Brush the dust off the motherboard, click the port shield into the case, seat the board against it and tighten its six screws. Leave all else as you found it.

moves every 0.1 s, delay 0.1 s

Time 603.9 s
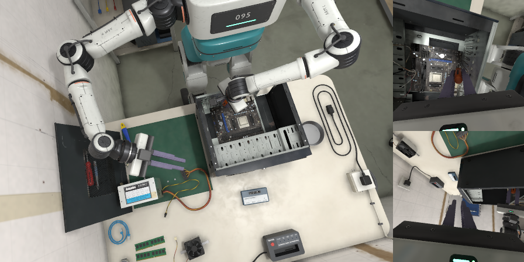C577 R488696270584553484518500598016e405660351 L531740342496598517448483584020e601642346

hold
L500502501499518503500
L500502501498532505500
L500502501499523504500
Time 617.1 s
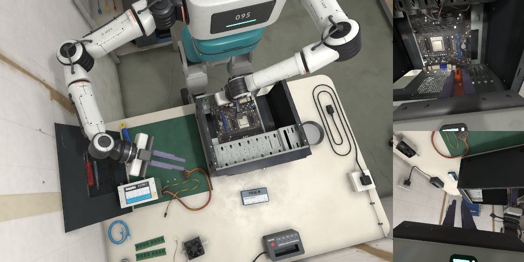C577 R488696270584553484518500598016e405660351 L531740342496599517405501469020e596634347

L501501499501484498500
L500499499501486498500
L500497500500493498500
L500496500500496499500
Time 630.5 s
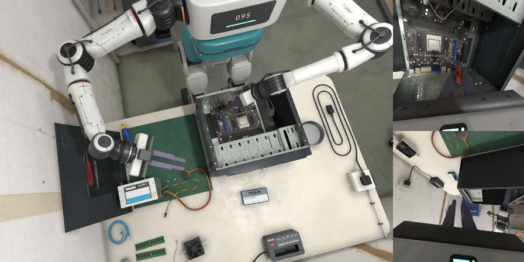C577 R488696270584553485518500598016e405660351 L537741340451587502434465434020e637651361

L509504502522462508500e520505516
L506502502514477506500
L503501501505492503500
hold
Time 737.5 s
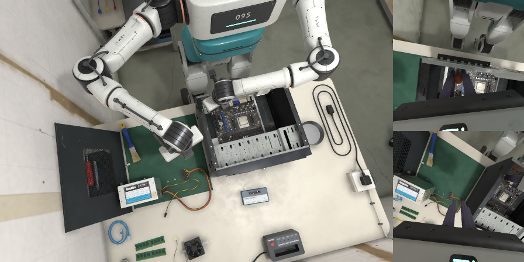C577 R489706283500600500583500556016e428645327 L520740339496599516585495552020e594658343

L500502500499517503500
L500502500499532505500
L500502500499523504500
L500502500499508501500
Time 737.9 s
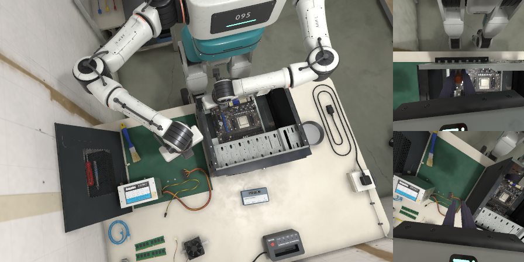C577 R489706283500600500583500556016e428645327 L520740339496599516596499527020e594659344

hold
hold
L500502500499517503500
L500502500499532505500
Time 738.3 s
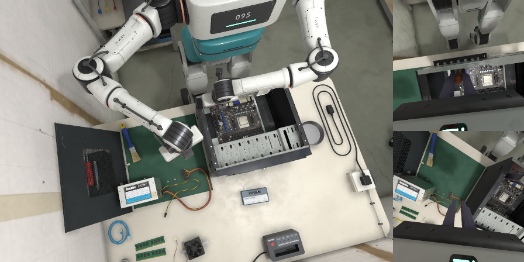C577 R489706283500600500583500556016e428645327 L520740339497599515598500521020e594659343

L500502500499524504500
hold
hold
hold
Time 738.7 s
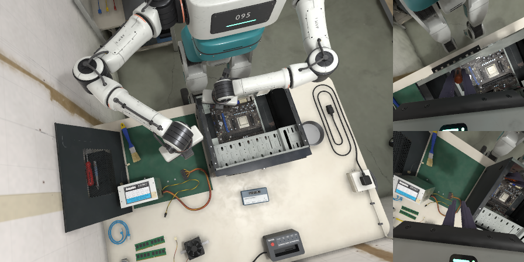C577 R489706283500600500583500556016e428645327 L520740339496599516600505493020e595660344

L500502500499517502500
L500502500499532505500
L500502500499523504500
L500502500499508501500
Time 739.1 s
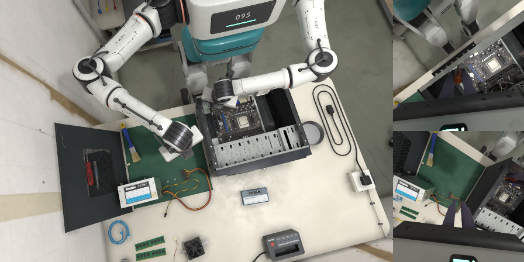C577 R489706283500600500583500556016e428645327 L520740339496599516593509464020e595661344

hold
hold
L500502500499517503500
L500502500499532505500
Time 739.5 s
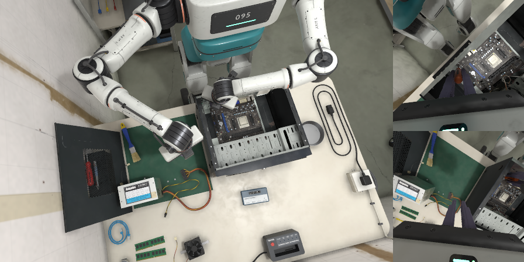C577 R489706283500600500583500556016e428645327 L520740339497599515591509460020e595661344

L500502500499523504500
L500502500499508501500
L500502500500502500500
hold
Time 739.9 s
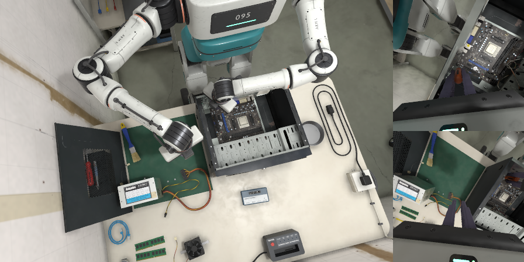C577 R489706283500600500583500556016e428645327 L519740339496599516576513436020e595661344

hold
L500502500499517503500
L500502500498531505500
L500502500499523503500
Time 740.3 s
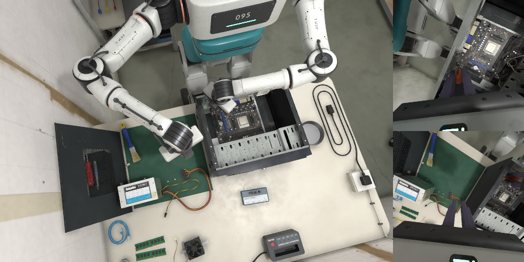C577 R489706283500600500583500556016e428645327 L519740339496599516564514424020e595662344

L500502500499509501500
hold
hold
L501501500500490499500
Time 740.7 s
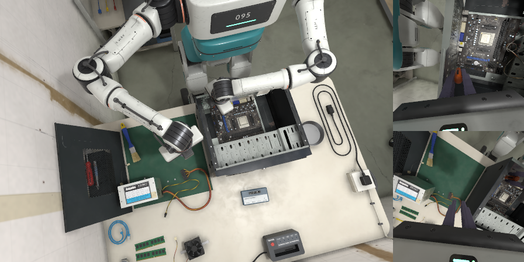C577 R489706283500600500583500556016e428645327 L519740339497599515552515416020e594662344

L500500500501482497500
L500499500500485498500
L500497500500492499500
L500496500500495499500
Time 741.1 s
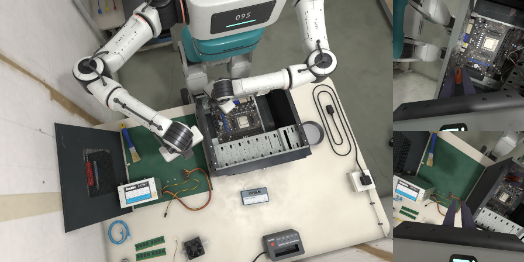C577 R489706283500600500583500556016e428645327 L519740339496599515567513427020e595661344

L500496500500495499500
hold
hold
hold
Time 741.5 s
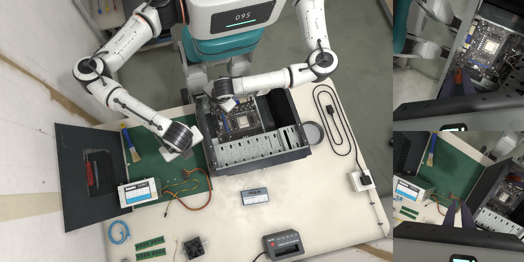C577 R489706283500600500583500556016e428645327 L519739339497599515571513431020e595661344

L500500499501477497500e500496500
Re501501499 L501501499502453493500
L501501500502445491500
L500500500502445492500e499492499
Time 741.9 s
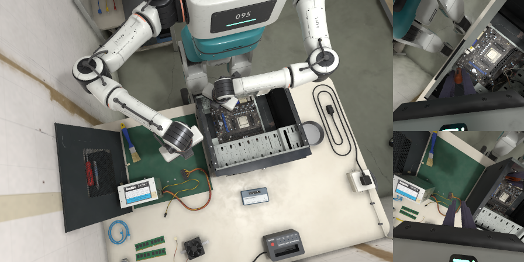C577 R489706283500600500583500556016e428645327 L520739339497599515595508470020e595659344

L500499500502445492500
L501500500503445492500
L500500500503445492500
L501500500502445491500
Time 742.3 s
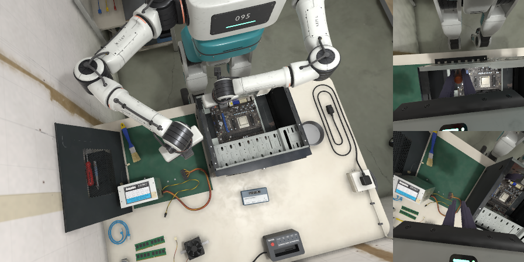C577 R489706283500600500583500556016e428646327 L520739339496599516586495551020e594656343

L500499501502445491500
L500500501502445492500
L500500501502445492500
L500500501502445491500
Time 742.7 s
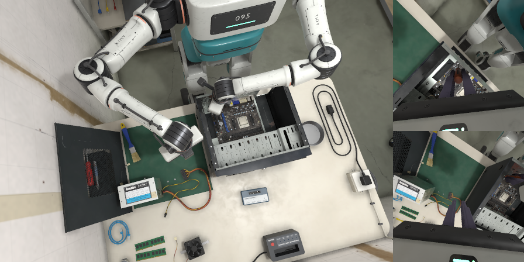C577 R489706283500600500583500556016e428646327 L520739340496599516519485597020e594653344

L500500500502445491500
L500499500502445491500
L499499501502445492500
L500500501502445492500
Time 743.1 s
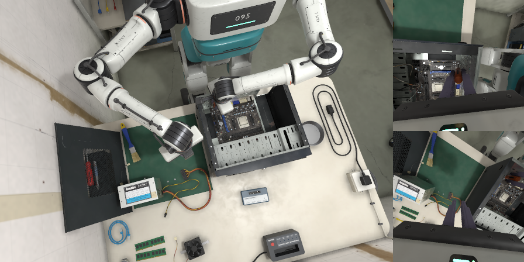C577 R489706283500600500583500556016e428646327 L520739340496599516439485578020e593649344

L500500500502445491500
L499500500502445491500
L499500500502445491500e492486501
L500500500502445491500
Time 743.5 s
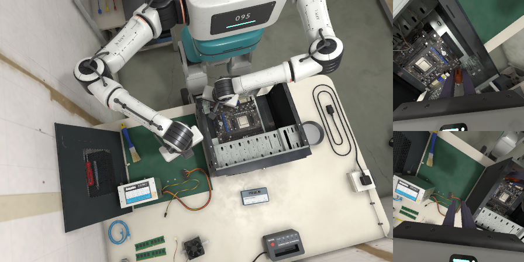C577 R489706283500600500583500556016e428645327 L520739340496599516400497495020e591644344

L499500499502445491500
L499501500502449492500
L500500499501468495500
hold
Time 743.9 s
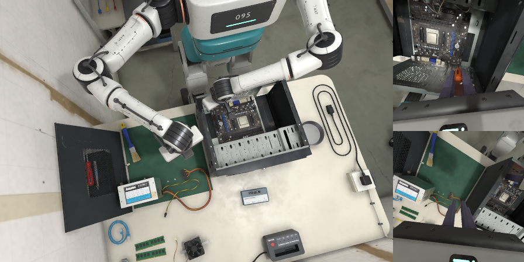C577 R489706283500600500583500556016e428645327 L519739340496599515425507435020e588640345

L500500500500498500500
hold
hold
L500501500
L500503500500501500500
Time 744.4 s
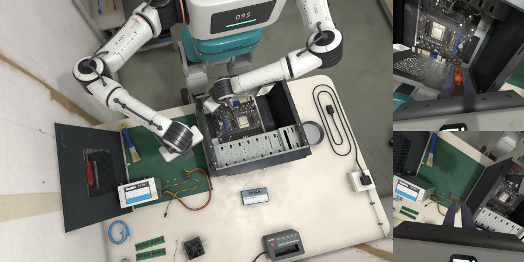C577 R489706283500600500583500556016e428645327 L519739340496599515428508431020e588640345

L499503497
L499502496
L502502500
L504502505
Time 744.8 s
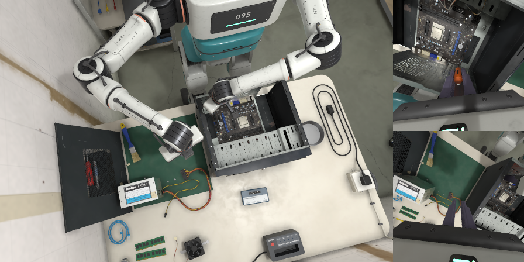C577 R489706283500600500583500556016e428645327 L519739339496599516427509432020e588640345

L500502503
L495502498500501499500
L499502498
L506502500
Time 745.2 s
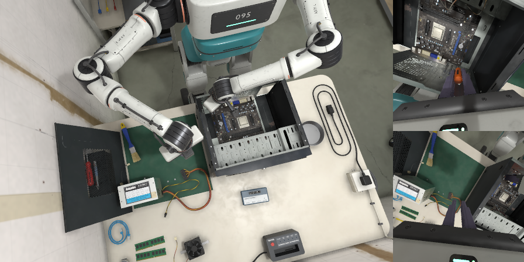C577 R489706283500600500583500556016e428645327 L519739340497599516427509432020e587640345

L505502500
L500502500
hold
L499500500500501499500
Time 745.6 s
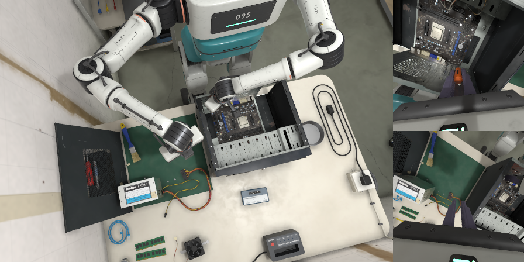C577 R489706283500600500583500556016e428645327 L520740340496599515427507432020e588640345

hold
hold
L500501500499517503500
L500501501498532505500
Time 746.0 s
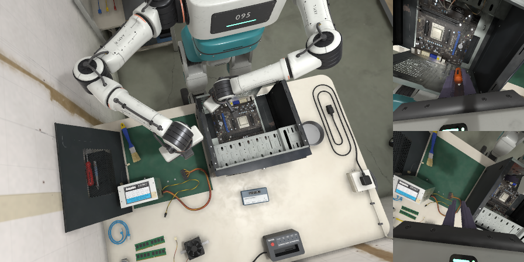C577 R489706283500600500583500556016e428645327 L520740340496599515424507435020e588641345

L500501501499523504500
L500502500500508501500
hold
hold
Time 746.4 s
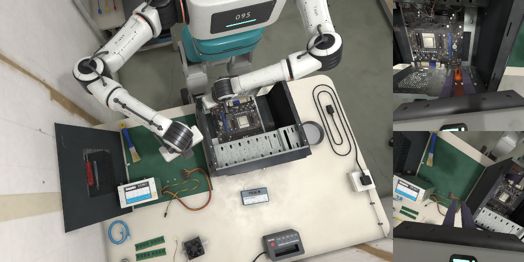C577 R489706283500600500583500556016e428645327 L520740340496599515409503458020e589643344

L501501501499517503500
L501501501499532505500
L500502500499524504500
hold
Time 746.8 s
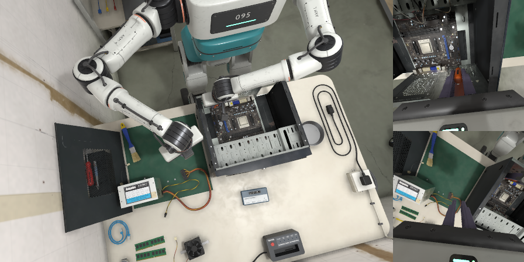C577 R489706283500600500583500556016e428645327 L520740340496599515401499485020e590644344

hold
L500502500500517503500
L501501500499532505500
L501501500499524504500
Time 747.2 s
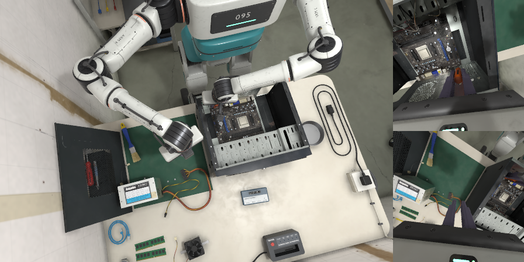C577 R489706283500600500583500556016e428645327 L520740340496599515400496505020e591646344

hold
hold
hold
L500501500499517502500
